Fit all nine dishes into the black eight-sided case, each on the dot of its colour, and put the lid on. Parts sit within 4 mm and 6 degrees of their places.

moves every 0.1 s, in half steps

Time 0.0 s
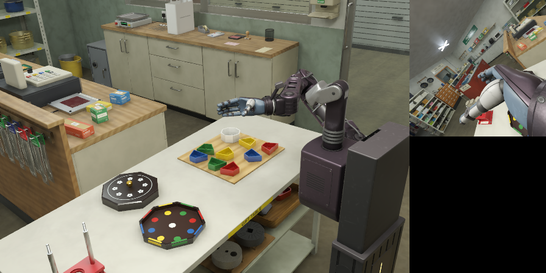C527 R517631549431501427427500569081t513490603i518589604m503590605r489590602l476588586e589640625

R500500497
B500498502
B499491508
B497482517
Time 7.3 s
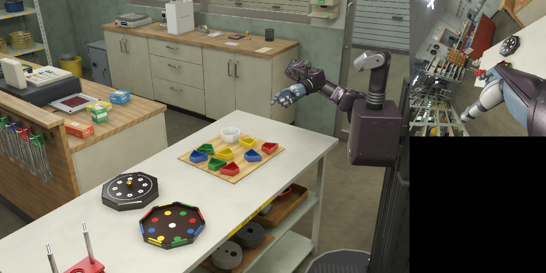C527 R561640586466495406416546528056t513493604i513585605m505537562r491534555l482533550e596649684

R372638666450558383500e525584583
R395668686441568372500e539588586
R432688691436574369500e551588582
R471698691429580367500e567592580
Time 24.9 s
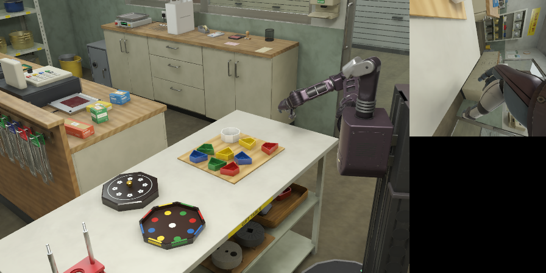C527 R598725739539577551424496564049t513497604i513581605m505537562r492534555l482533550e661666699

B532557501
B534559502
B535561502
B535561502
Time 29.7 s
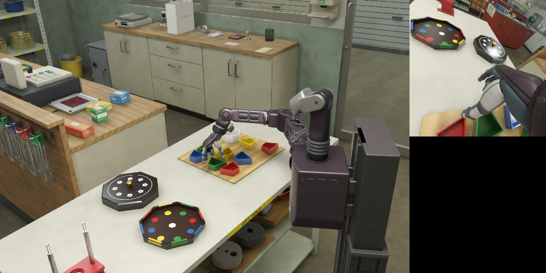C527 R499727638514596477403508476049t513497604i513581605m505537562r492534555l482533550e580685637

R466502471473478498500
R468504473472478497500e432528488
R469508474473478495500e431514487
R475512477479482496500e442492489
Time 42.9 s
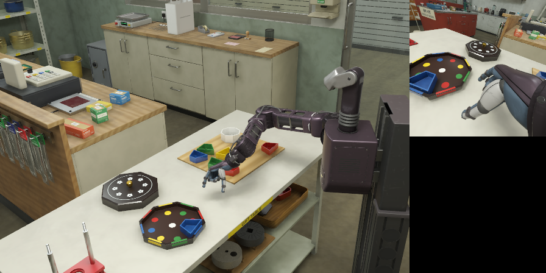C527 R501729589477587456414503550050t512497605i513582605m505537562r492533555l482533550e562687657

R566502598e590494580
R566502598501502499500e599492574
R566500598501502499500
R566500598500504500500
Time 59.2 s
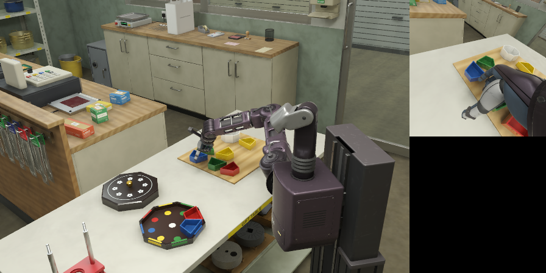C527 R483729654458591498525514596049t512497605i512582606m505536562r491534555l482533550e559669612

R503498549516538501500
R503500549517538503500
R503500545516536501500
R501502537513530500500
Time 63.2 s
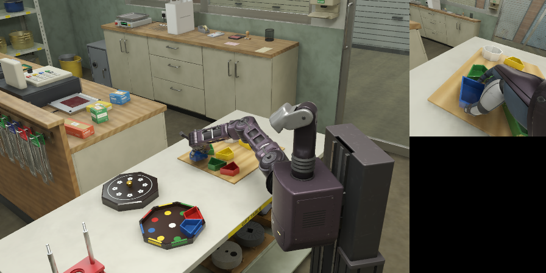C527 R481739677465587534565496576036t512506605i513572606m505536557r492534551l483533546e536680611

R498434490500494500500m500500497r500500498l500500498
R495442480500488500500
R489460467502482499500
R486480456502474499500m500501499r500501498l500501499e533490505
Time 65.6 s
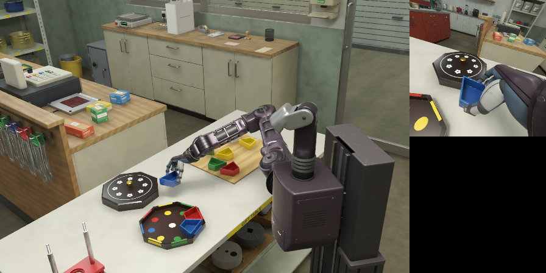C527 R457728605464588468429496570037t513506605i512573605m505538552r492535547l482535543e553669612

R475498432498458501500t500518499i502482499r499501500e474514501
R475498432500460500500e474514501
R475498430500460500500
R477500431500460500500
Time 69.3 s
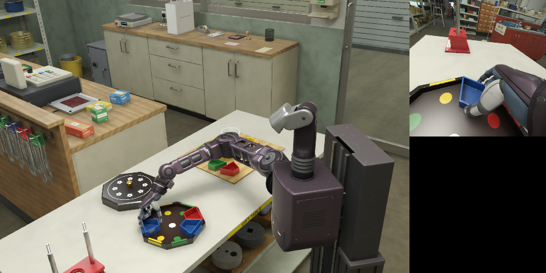C527 R439743554513587452405498470040t512504605i512574605m505538552r491536547l482535543e517692603

R501490497t500493500i500508500m500499502r500500501l500500501
R502480499t500493500m500499506r501497503l501498502
R503460501501500502500t500496500m500498506r500498505l501498504
R503442507502498504500m500499506r500499503l500499503
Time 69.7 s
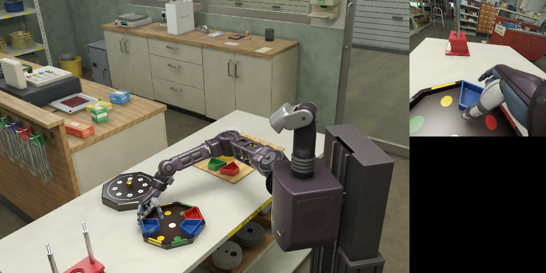C527 R440738554512587453405497470050t512497605i512581605m505536558r492534551l482533546e518691604

R507438521506494508500m500500504r500500502l500500502
R513446534509492511500m500500503r500500502l500500503
R519458551516488515500m500500502l500500502
R523470564520484519500r500500502
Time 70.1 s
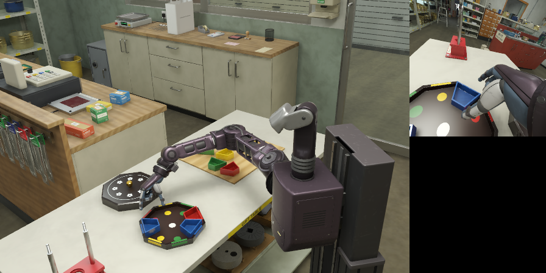C527 R442728563507592461407491463050t512497605i512582605m505536562r492534553l482533548e523686607

R525484574523480522500r500500502l500500501
R526494581526480523500
R526498581526480523500r500500502l501500501
R527498582526480523500
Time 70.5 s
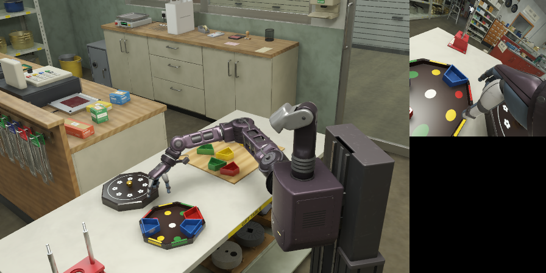C527 R447727580495597478416484448050t512497605i512582605m505536562r492534555l482533549e532680610

R527500582528480522500
R527500582530480522500
R527500582529480520500
R529500581529478520500
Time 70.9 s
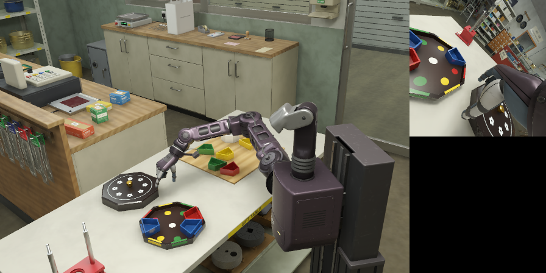C527 R452727598482598496426484434050t512497605i512582605m505536562r492534555l482533550e539675612

R528500580531478519500
R526500581531480519500
R524502571527482516500
R520504557523486512500
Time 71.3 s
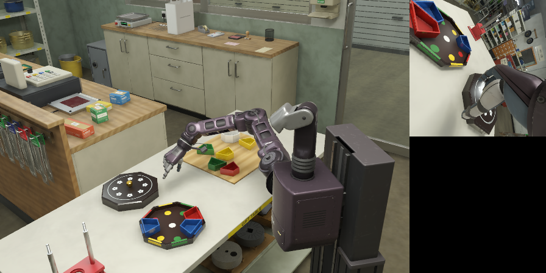C527 R457727615469595511438490422050t512497605i512582605m505536562r492534556l482533550e544672612

R515508548520488511500
R512512541517490508500
R511514533514492507500
R508514523511494504500
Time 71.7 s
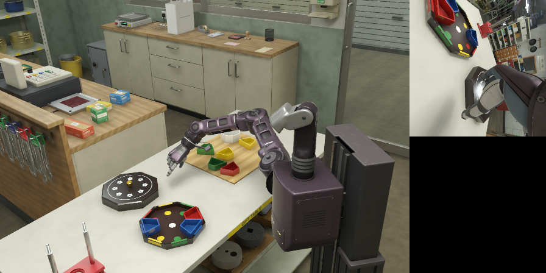C527 R459729622464591519444495418050t512497605i512582605m505536562r492534556l482533550e546672612

R505508511
hold
R499500498500500500500
hold
hold
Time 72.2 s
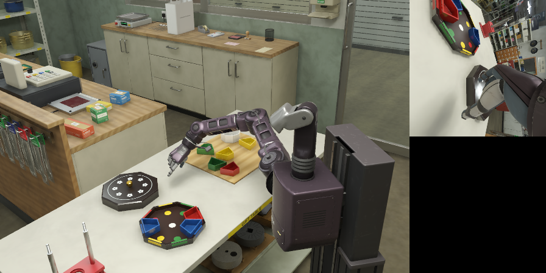C527 R459730624463590520445496417050t512497605i512582605m505536562r492534556l482533550e546673612

B496497497
B487491487
B474482474
R508498503 B463475463
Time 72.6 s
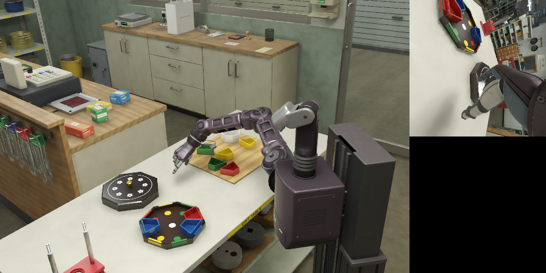C527 R468731632464591522442497419050t512497605i512582605m505536562r492534556l482533550e554673618

B456471458
B457472458
B464476464
B475483475
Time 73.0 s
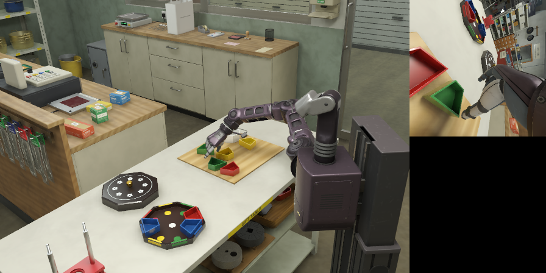C527 R503730659466590526432495426050t512497605i512582605m505536562r492534556l482533550e585673634

B488492488
B495492492
B493483485
B486469473
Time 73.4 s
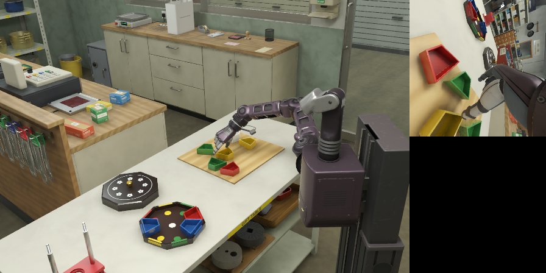C527 R511730666468590528430497429050t512497605i512582605m505536562r492534556l482533550e594673639

B480459463
B477455459
B477457461
B481463467
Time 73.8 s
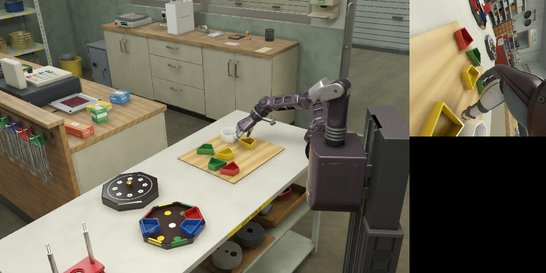C527 R539731695470591530422495438050t512497605i512582605m505536562r492534556l482533550e618673656

B487474477
B495489489
hold
hold
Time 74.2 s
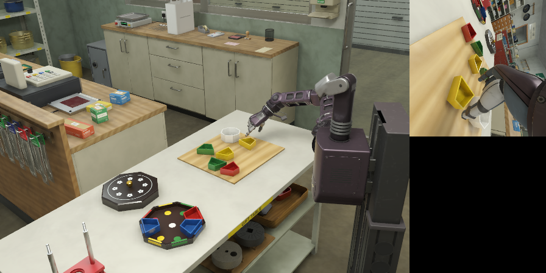C527 R551731704472590532419495441050t512497605i512582605m505536562r492534556l482533550e627672662

hold
hold
hold
hold
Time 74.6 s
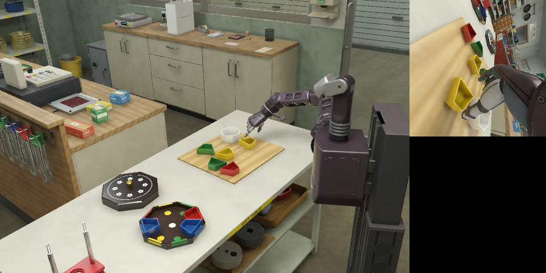C527 R550731703472591532419496441050t512497605i512582605m505536562r492534556l482533550e627673662

hold
hold
hold
R492526503
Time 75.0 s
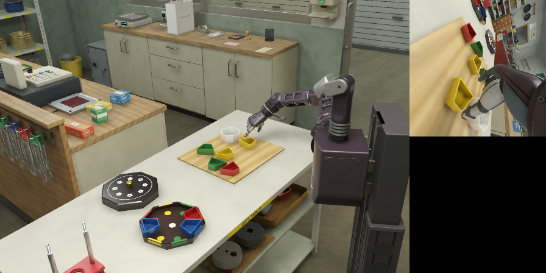C527 R550730703472591532419496441050t512497605i512582605m505536562r492534556l482533550e627673662

R484550507
R483554511
R486542511
R490530507
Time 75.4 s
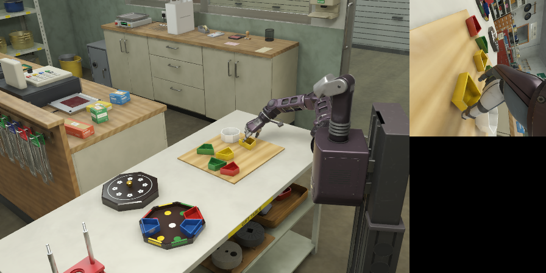C527 R547739705472591532419496441050t512497605i512582605m505536562r492534556l482533550e621677664

R493520504
R496510501
R497502500
hold
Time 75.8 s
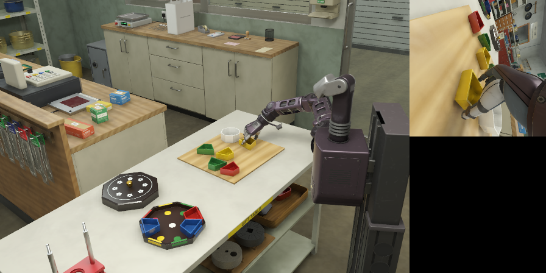C527 R546743706472591532419496441050t512497605i512582605m505536562r492534556l482533550e619679664

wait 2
Rt500510500i500489500
Ri500488500
Rt500509500i500489500
Rt500502500i500501500
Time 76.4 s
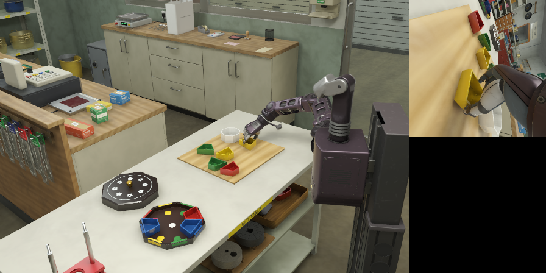C527 R546743706472591532419496441038t512504605i512573606m505536562r492534556l482533550e619679664

Rt501504500i501495500r500500499
Rt500511500i501487500m500500497r500500497l500500498
Rt501516500i502482499
Ri501483499
R500492497t500518499i501482498m500500497r500500498l501500498
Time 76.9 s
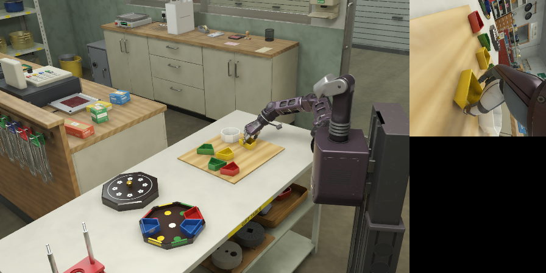C527 R546743706472591532419496441037t513505605i513571606m505536559r492534553l482533548e619679664

R500480497r500500498
R500460497t501518498m500500497r500500498l501500498
R497440494m500500497r500500498l500500498
R493434484500498500500
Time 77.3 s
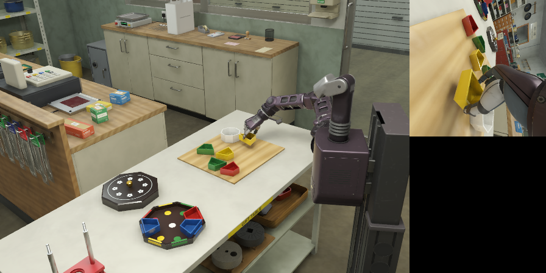C527 R546734706472590532419496441037t513505605i513571606m505536555r492533550l482533545e621677664

R484442470m500500498r500500498l500500498
R472460452500496500500
R461480432500494500500
R452494415500494500500m500501499r500501499l500501499
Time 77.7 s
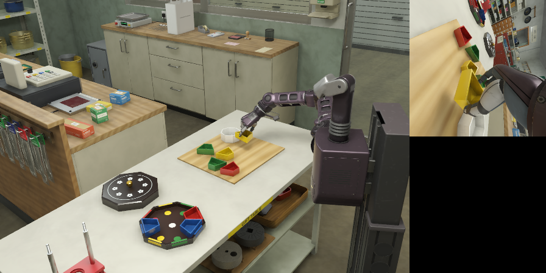C527 R540727695471591531421496438037t513505605i512571606m505536554r492533549l482533544e624674663

R446498404500492500500
R442500397500492500500
R439500394500492500500
R439500394499492501500t500518499r500501499l500501500
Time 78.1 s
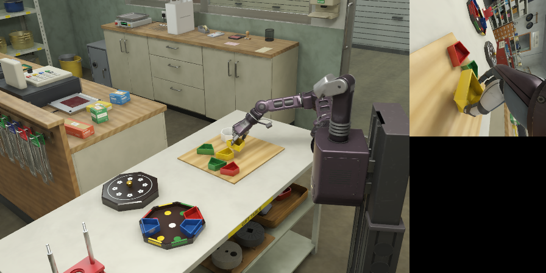C527 R528728674470591530425497434037t513505605i512571606m505537553r492534548l482534543e621675664

R439498394499492501500
R439498394499492501500
R441500395500492500500
R441500395500492500500r499501499
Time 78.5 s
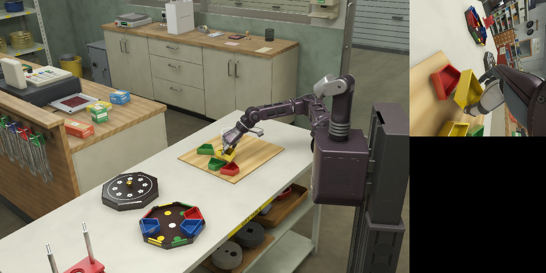C527 R515728653468591528429497430037t513505605i512571606m505537553r492535547l482535543e611681665

R441498395500492500500
R442498397500492500500e424534494
R442500397499492501500
R441498395499492501500
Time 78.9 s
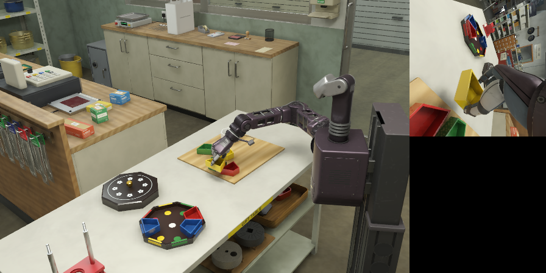C527 R503728632466591526433496426037t512505605i512571606m505537553r491536547l482535543e596689664

R441500395500492500500
R441500395500492500500
R444500395500492500500
R444498395500492500500
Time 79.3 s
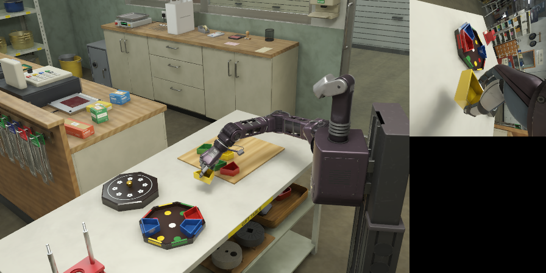C527 R492728613466591524436496423037t512505605i512571606m505537553r491536547l482535543e576696657

R442498397499492501500
R442498394499492501500
R444498395501492501500e418508435
R445498397501492501500e421500429
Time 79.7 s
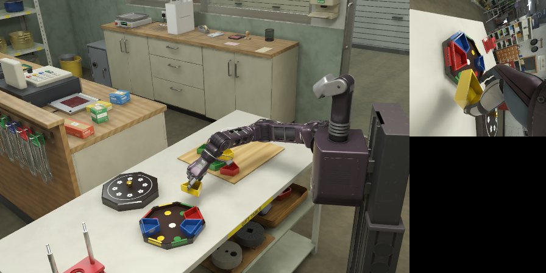C527 R478728589464591522441497419037t512505605i512571606m505537553r491536547l482535543e557699644

R444498395499492501500
R444500395499492501500
R442498397500490500500
R442498397501490501500
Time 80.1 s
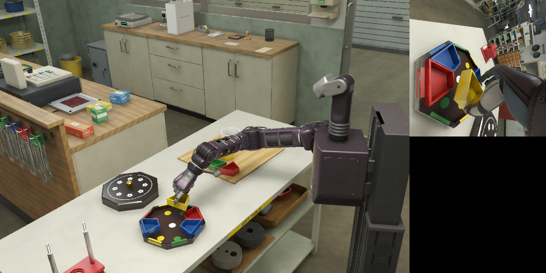C527 R468728570463591520446496416037t512505605i512571606m505537553r491536547l482535543e543699627

R444498395500492503500
R449500404499494501500
R453502416499494501500
R461506432500494503500
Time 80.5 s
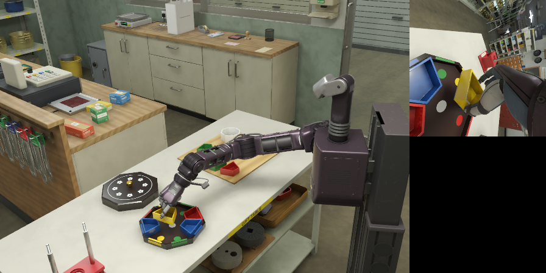C527 R456729549462591518451496413037t512505605i512571606m505537553r491536547l482535543e533697607

R468514442
R476518453500496500500
R482520465e493494450
R489516477e496490470
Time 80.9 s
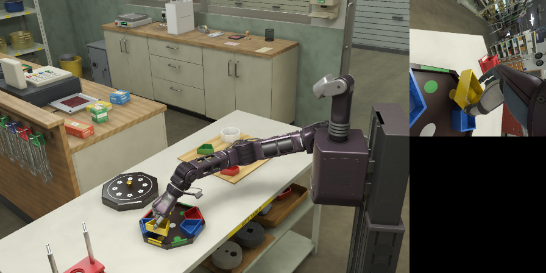C527 R450733540462591517453497412037t512505605i512571606m505537553r491536547l482535543e531696593

R494506492500500503500
hold
hold
R503500500
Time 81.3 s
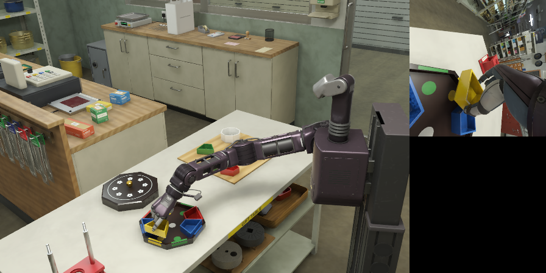C527 R450733540461591517453496412037t512505605i512571606m505537553r491536547l482535543e531695592

hold
R504506504
R507512510
R506516508
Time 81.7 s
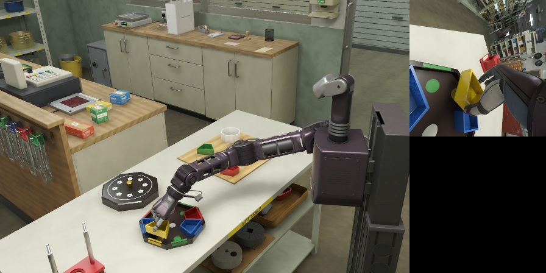C527 R451735541461591517453496412037t512505605i512571606m505537553r491536547l482535543e531696593

R504518504
R503520500
R501524499
R499524496
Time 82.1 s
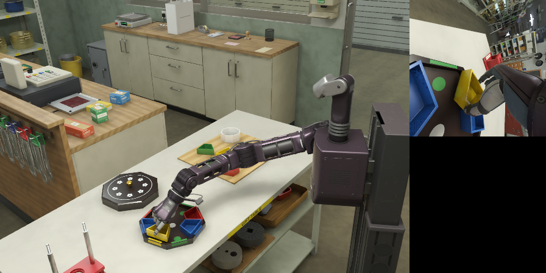C527 R451740541461591517453496412037t512505605i512571606m505537553r491536547l482535543e532699593

R496522496
R496518496e499496490
R499512496e497492494
R501504499
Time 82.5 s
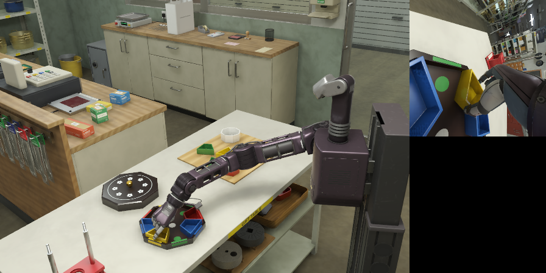C527 R450743541461591517453496412037t512505605i512571606m505537553r491536547l482535543e531699591

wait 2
R500500500
hold
R501500499
Rt501509500i501491500
